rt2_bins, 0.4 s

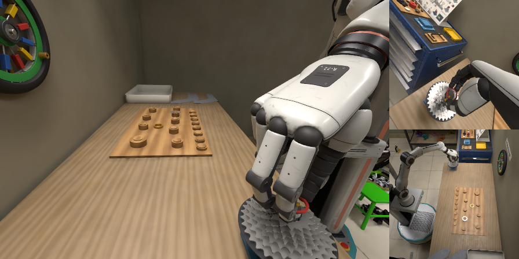R 469 611 137, 0 0 -100, 89 46 0, 35, tips 22 38 177, 34 94 178, 9 94 178, -14 60 80, -31 59 72. Base. Camera 611 808 319, 1 -92 -39, -100 -3 3

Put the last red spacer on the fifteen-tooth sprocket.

0 127 127 126 126 127 128 217 128 128 128 128 128 128 128 128 128 128 128 128 128 128 128 128 128 128
